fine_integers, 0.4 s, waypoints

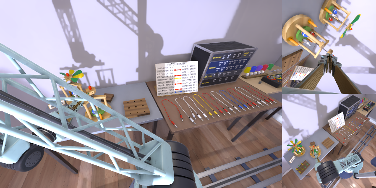R 636 -9 251, 48 -87 -10, 47 16 87, 1. Base. Camera 33 143 722, 48 -60 -64, -78 -62 0
63584,-907,25115,14589,8065,-80,106,0,0,0

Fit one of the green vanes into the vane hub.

64238,-1410,25115,14784,7845,-471,0,-10,-5,-2
